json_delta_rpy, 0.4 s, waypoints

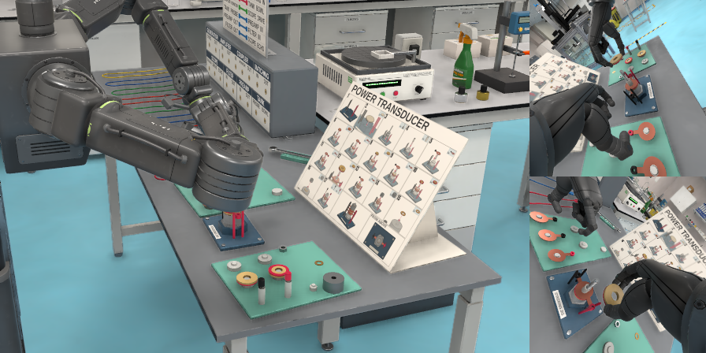R 428 -72 145, 0 0 -100, 86 52 0, 33, tips 13 17 104, 20 62 105, 5 63 105, -9 35 48, -18 35 43. L 414 98 125, -7 -9 -99, -43 90 -5, 32, tips 13 -9 91, 13 -70 92, 6 -36 62, -8 -33 55, -18 -32 50. Base. Camera 9 -1325 753, 32 85 -41, 94 -35 2

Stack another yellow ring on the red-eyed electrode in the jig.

{"right": {"position": {"x": -5.2, "y": 30.4, "z": 0.4}, "rotation": {"roll": -0.1, "pitch": 0.0, "yaw": -0.8}, "grip": 0.23, "thumb": {"thumb_x": 0.9, "thumb_y": 10.9, "thumb_z": -2.0}, "index": {"index_x": -0.8, "index_y": -5.9, "index_z": -1.0}, "middle": {"middle_x": 0.0, "middle_y": -4.9, "middle_z": -1.0}, "ring": {"ring_x": -0.2, "ring_y": 0.1, "ring_z": -0.2}, "little": {"little_x": 0.3, "little_y": 0.2, "little_z": 0.1}}, "left": {"position": {"x": -4.6, "y": 41.5, "z": -11.3}, "rotation": {"roll": 0.8, "pitch": -1.5, "yaw": -13.8}, "thumb": {"thumb_x": -0.9, "thumb_y": 0.7, "thumb_z": -0.1}, "index": {"index_x": 0.0, "index_y": -0.1, "index_z": 0.0}, "middle": {"middle_x": 0.0, "middle_y": 0.1, "middle_z": 0.0}, "little": {"little_x": 0.2, "little_y": 0.0, "little_z": 0.1}}}
